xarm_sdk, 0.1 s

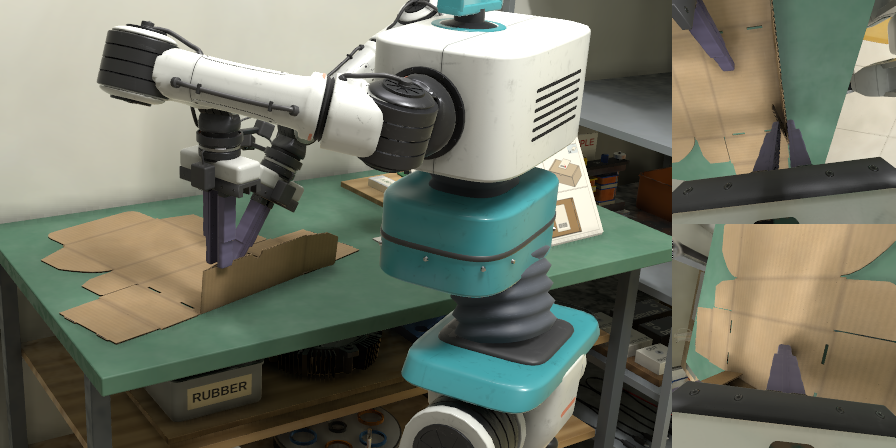R 487 -38 17, 18 49 -86, -13 -85 -51, 0. L 408 106 88, 0 0 -100, -99 15 0, 14. Base. Camera -509 1312 707, 48 -81 -35, -85 -52 4
right.set_servo_cartesian([486.7, -38.3, 16.6, -149.2, -5.1, -11.6])
right.set_gripper_position(0)
left.set_servo_cartesian([408.0, 106.2, 87.6, -179.9, -0.1, -98.7])
left.set_gripper_position(91)
base.move(0.0, 0.0, 0.0)

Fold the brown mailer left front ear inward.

right.set_servo_cartesian([483.9, -39.0, 7.6, -149.9, -4.5, -11.4])
right.set_gripper_position(1)
left.set_servo_cartesian([433.3, 119.7, 111.2, -179.9, -0.7, -88.7])
left.set_gripper_position(92)
